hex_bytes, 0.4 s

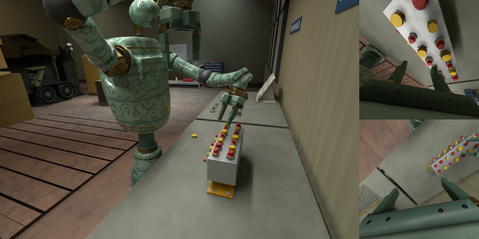R 7 12 565, 0 100 0, 73 0 68, 110. L 201 306 812, -39 91 -17, 39 -1 -92, 60. Base. Camera 1395, -1 34 94, 100 4 0

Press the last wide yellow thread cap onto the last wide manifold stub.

80080080080080080000059269860880080080073C800800800
